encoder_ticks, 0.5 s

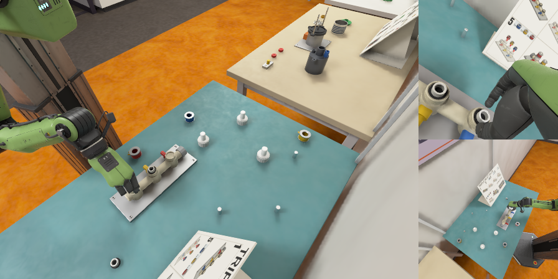R joints -11 21 124 -80 34, 412 -278 72, 0 -2 -100, 91 -41 1, 14, tips 15 26 124, 15 68 125, 7 42 70, -10 40 65. Torso joints 814. Base. Camera 741 -488 641, -22 59 -77, 95 31 -4
1923,2290,3454,1139,2436,14,15,26,124,15,68,125,7,42,70,-10,40,65,814,0,0,2048

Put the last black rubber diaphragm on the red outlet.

1919,2296,3494,1092,2466,14,15,25,124,15,68,125,7,43,74,-10,40,66,814,0,0,2048
